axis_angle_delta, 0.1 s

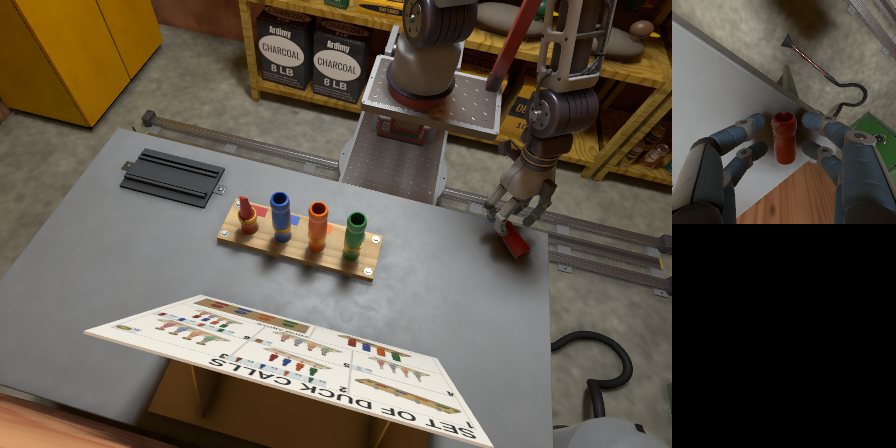R 654 242 909, 15 11 -98, -60 80 0, 40, tips 18 -28 146, 18 28 146, -18 29 146, -18 -28 147. Camera 1188 -26 1583, -52 -8 -85, -26 96 6

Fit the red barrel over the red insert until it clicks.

position: 0.0 0.0 -2.1; rotation: -0.02 0.04 1.00 0.7; thumb: 0.0 0.1 0.0; index: 0.0 0.1 0.0; middle: 0.0 0.0 0.0; ring: 0.0 0.0 0.0
